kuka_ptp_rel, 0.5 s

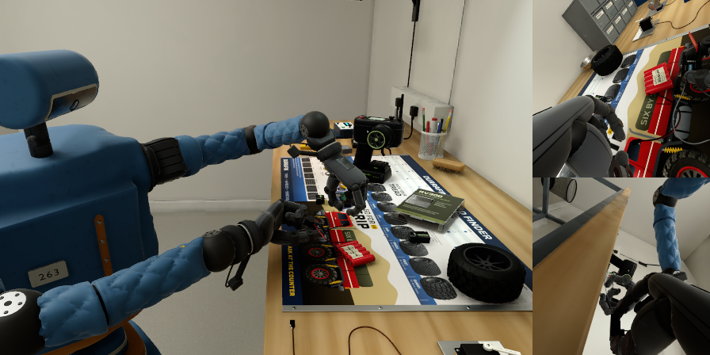R joints 90 -17 -90 72 -26 -6 30, 486 383 955, 67 73 -15, -69 68 24, 10, tips 12 28 123, 25 65 125, 6 45 63, -14 42 57. L joints -51 78 82 115 81 -73 18, 459 529 928, 1 1 -100, -100 -8 -1, 5, tips 18 -31 108, 25 -61 109, 6 -44 75, -13 -40 67. Torso joints 208. Camera 907 -133 1333, -69 63 -37, 68 73 -3

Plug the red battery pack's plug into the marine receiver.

R: PTP_REL {A1 -0.05, A2 0.01, A3 0.00, A4 0.00, A5 -0.06, A6 0.00, A7 0.01}
R: GRIP(0.0)
L: PTP_REL {A1 5.87, A2 1.52, A3 -8.38, A4 -2.52, A5 6.18, A6 3.30, A7 -13.11}
L: GRIP(5.5)
